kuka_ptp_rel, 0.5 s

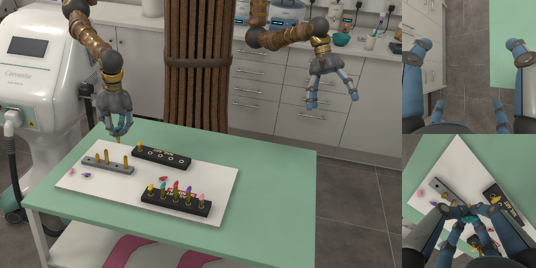R joints 72 49 -102 95 47 -84 -40, 596 -376 941, 0 0 -100, 37 93 0, 9, tips 0 -14 178, 15 0 178, 0 14 178, -14 0 179. L joints 18 -1 2 120 0 -84 87, 624 439 1079, 54 19 -82, 31 -95 -2, 195, tips 0 110 179, 110 0 179, 0 -110 179, -110 0 179. Torso joints 619. Base. Camera 1797 -212 1721, -83 11 -55, 10 99 4

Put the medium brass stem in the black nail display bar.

R: PTP_REL {A1 -4.57, A2 1.61, A3 -3.76, A4 2.13, A5 0.82, A6 1.58, A7 -10.84}
R: GRIP(0.0)
L: PTP_REL {A1 0.01, A2 -0.05, A3 0.01, A4 -0.03, A5 0.01, A6 0.08, A7 -0.01}
